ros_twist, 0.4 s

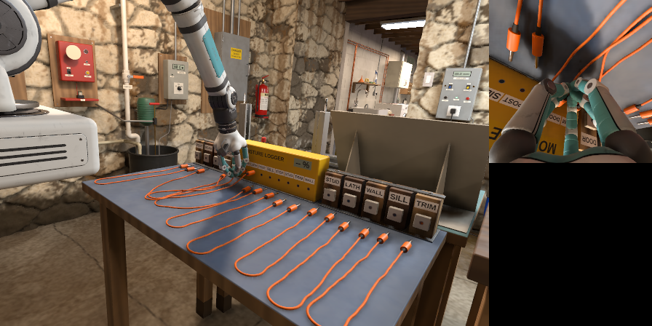R 690 137 803, 27 0 -96, 35 93 10, 2, tips 0 -9 145, 12 -4 147, 5 4 143, -4 10 146, -10 -6 145. Base. Camera 5 -519 1074, 72 65 -24, 68 -74 6

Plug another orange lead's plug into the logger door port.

twist: {linear: {x: 0.040, y: 0.000, z: -0.001}, angular: {x: 0.00, y: 0.00, z: 0.00}}
gripper: {position: 0.000}
thumb: {thumb_x: 0.000, thumb_y: -0.007, thumb_z: 0.003}
index: {index_x: 0.009, index_y: -0.004, index_z: 0.007}
middle: {middle_x: 0.006, middle_y: 0.008, middle_z: 0.006}
ring: {ring_x: -0.006, ring_y: 0.006, ring_z: 0.007}
little: {little_x: -0.009, little_y: -0.003, little_z: 0.006}
cmd_vel: {linear: {x: -0.001, y: 0.000}, angular: {z: 0.000}}
